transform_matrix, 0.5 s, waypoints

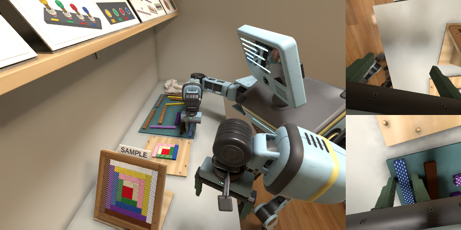R 395 -307 27, 0 0 -100, 82 -57 0, 31. L 580 210 226, 0 -1 -100, 60 -80 0, 110. Base. Camera 779 404 666, -30 -78 -55, -92 38 -3
right matrix: 0.572 0.820 -0.002 0.395 0.820 -0.572 -0.004 -0.307 -0.005 0.001 -1.000 0.027; gripper: 0.031
left matrix: 0.801 0.599 -0.004 0.580 0.599 -0.801 -0.006 0.210 -0.006 0.002 -1.000 0.226; gripper: 0.110
base: 0.000 0.000 0.000

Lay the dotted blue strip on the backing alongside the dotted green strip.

right matrix: 0.572 0.820 -0.003 0.395 0.820 -0.572 -0.005 -0.307 -0.005 0.001 -1.000 0.037; gripper: 0.013
